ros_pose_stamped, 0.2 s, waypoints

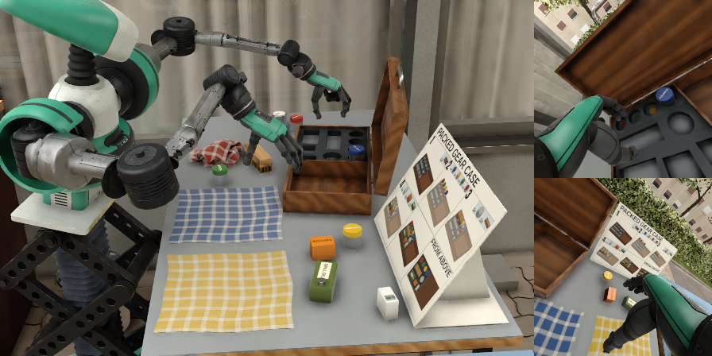R 483 7 1044, 0 0 -100, 100 0 0, 96, tips 15 -12 123, 21 106 124, 4 106 125, -13 107 122, -28 104 102. L 562 508 968, 9 2 -100, -98 -20 -10, 57, tips 15 -11 124, 23 -82 125, 6 -83 125, -10 -40 66, -21 -39 60. Base. Camera 756 -1311 1702, -19 87 -46, 98 20 -3
right_pose: {position: {x: 0.4830, y: 0.0066, z: 1.0445}, orientation: {x: -0.707, y: -0.707, z: 0.000, w: 0.001}}
right_gripper: {position: 0.0960}
right_thumb: {thumb_x: 0.0149, thumb_y: -0.0120, thumb_z: 0.1231}
right_index: {index_x: 0.0211, index_y: 0.1056, index_z: 0.1242}
right_middle: {middle_x: 0.0039, middle_y: 0.1063, middle_z: 0.1253}
right_ring: {ring_x: -0.0125, ring_y: 0.1067, ring_z: 0.1216}
right_little: {little_x: -0.0282, little_y: 0.1043, little_z: 0.1022}
left_pose: {position: {x: 0.5617, y: 0.5083, z: 0.9682}, orientation: {x: -0.773, y: 0.632, z: -0.032, w: 0.036}}
left_gripper: {position: 0.0567}
left_thumb: {thumb_x: 0.0148, thumb_y: -0.0108, thumb_z: 0.1241}
left_index: {index_x: 0.0235, index_y: -0.0823, index_z: 0.1252}
left_middle: {middle_x: 0.0061, middle_y: -0.0827, middle_z: 0.1254}
left_ring: {ring_x: -0.0097, ring_y: -0.0399, ring_z: 0.0659}
left_little: {little_x: -0.0209, little_y: -0.0391, little_z: 0.0596}
base: {forward: 0.0000, left: 0.0000, turn_left: 0.000}

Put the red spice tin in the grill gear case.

right_pose: {position: {x: 0.4829, y: 0.0066, z: 1.0446}, orientation: {x: -0.707, y: -0.707, z: 0.000, w: 0.000}}
left_pose: {position: {x: 0.5323, y: 0.5529, z: 0.9669}, orientation: {x: -0.793, y: 0.608, z: -0.025, w: 0.034}}
left_gripper: {position: 0.0588}
left_thumb: {thumb_x: 0.0148, thumb_y: -0.0099, thumb_z: 0.1241}
left_index: {index_x: 0.0235, index_y: -0.0838, index_z: 0.1252}
left_middle: {middle_x: 0.0060, middle_y: -0.0830, middle_z: 0.1254}
left_ring: {ring_x: -0.0098, ring_y: -0.0399, ring_z: 0.0659}
left_little: {little_x: -0.0207, little_y: -0.0392, little_z: 0.0597}
